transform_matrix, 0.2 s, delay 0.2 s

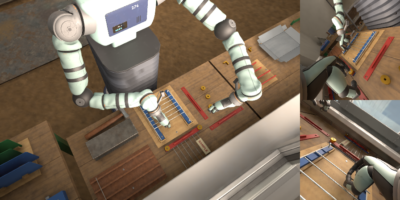R 467 -20 21, 0 23 -97, 100 0 0, 0, tips 15 33 90, 16 43 91, 6 38 52. L 558 205 98, 0 0 -100, 21 98 0, 19, tips 14 -17 91, 14 -61 92, 5 -36 62. Base. Camera 709 -263 1001, -37 22 -90, 52 85 0
right matrix: 0.001 1.000 0.004 0.467 0.974 -0.002 0.227 -0.020 0.227 0.004 -0.974 0.021; gripper: 0.000; thumb: 0.015 0.033 0.090; index: 0.016 0.043 0.091; middle: 0.006 0.038 0.052
left matrix: -0.978 0.208 -0.003 0.558 0.208 0.978 -0.001 0.205 0.003 -0.002 -1.000 0.098; gripper: 0.019; thumb: 0.014 -0.017 0.091; index: 0.014 -0.061 0.092; middle: 0.005 -0.036 0.062
base: 0.000 0.000 0.000

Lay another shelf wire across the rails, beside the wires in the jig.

right matrix: -0.022 1.000 -0.004 0.467 0.972 0.022 0.232 -0.020 0.232 0.001 -0.973 0.010; thumb: 0.015 0.040 0.086; index: 0.018 0.035 0.086
left matrix: -0.978 0.208 -0.003 0.558 0.208 0.978 -0.001 0.204 0.003 -0.001 -1.000 0.097; thumb: 0.014 -0.016 0.091
